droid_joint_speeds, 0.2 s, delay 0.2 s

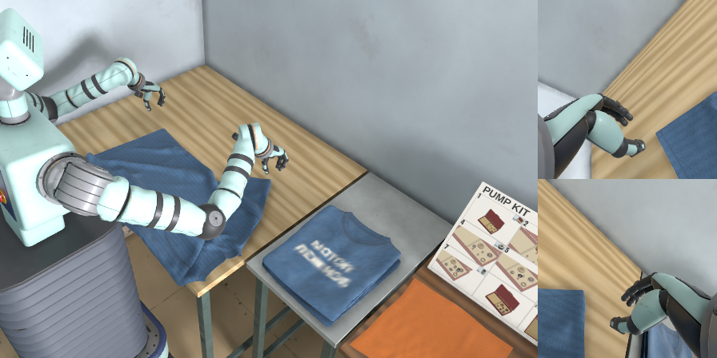R joints 48 37 -25 82 55 -92 66, 623 -262 135, 0 0 -100, 99 -17 0, 30, tips 13 18 105, 17 60 105, 4 60 105. L joints 32 35 -13 102 57 -102 61, 543 268 125, -1 1 -100, -100 -5 1, 35, tips 13 -15 104, 18 -64 106, 3 -63 106. Torso joints 285. Base. Camera -206 -1027 1174, 52 49 -69, 72 -70 5

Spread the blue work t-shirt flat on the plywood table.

[-0.02, 0.00, 0.12, 0.16, 0.00, -0.13, 0.04, 0.63, 0.000, 0.000, 0.000, 0.000, 0.000, 0.000, 0.000, 0.000, 0.000, 0.02, 0.07, 0.01, 0.14, 0.06, -0.06, 0.11, 0.56, 0.000, 0.000, 0.000, 0.000, 0.000, 0.000, 0.000, 0.000, 0.000, -0.086, 0.000, 0.000, 0.00]
